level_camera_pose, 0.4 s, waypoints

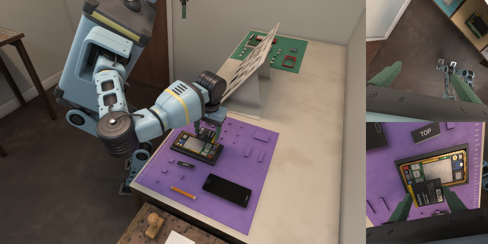R 88 623 618, 1 100 0, -89 1 45, 67. L 6 480 1451, 0 100 0, 1 0 -100, 110. Base. Camera 689, 0 68 74, 100 0 0
R522656404501600500411501545067 L501620613500600500501500400110 B500500500

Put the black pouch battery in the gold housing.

R511661402500600501411500545065 L502620613500600500501500400110
